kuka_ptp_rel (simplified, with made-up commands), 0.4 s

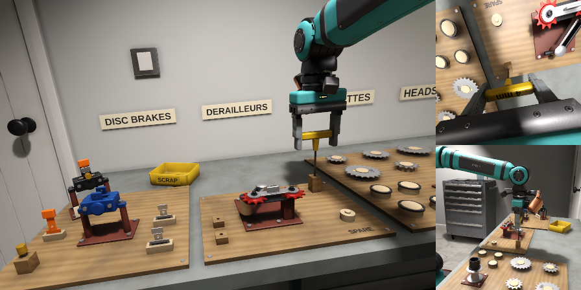R joints 14 -5 106 0 79 1, 585 -129 953, 0 0 -100, 25 97 0, 75. Camera 175 264 1108, 91 -33 -26, -36 -93 -8

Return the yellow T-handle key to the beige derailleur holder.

PTP_REL {A1 -0.01, A2 0.36, A3 2.64, A4 0.00, A5 -2.99, A6 0.00}
GRIP(65.3)
